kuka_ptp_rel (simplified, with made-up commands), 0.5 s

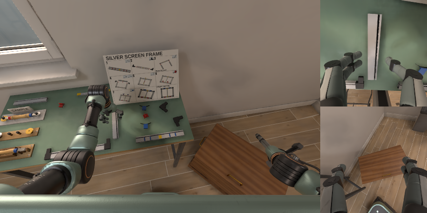R joints -47 60 126 -7 -64 -162, 337 -485 152, 50 -46 -73, -77 -63 -13, 126, tips 0 -75 146, 12 74 147, -12 74 147. L joints 24 4 65 4 -89 100, 544 264 50, 0 -1 -100, 20 -98 1, 54, tips 0 36 146, 12 -35 146, -12 -35 147. Torso joints 871. Base. Head 0 56. Camera 125 -2 801, 56 0 -83, 0 -100 0

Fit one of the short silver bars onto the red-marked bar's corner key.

R: PTP_REL {A1 0.19, A2 -0.16, A3 -0.08, A4 0.10, A5 0.01, A6 -0.28}
L: PTP_REL {A1 0.26, A2 -0.07, A3 -0.83, A4 -0.07, A5 0.54, A6 -0.03}
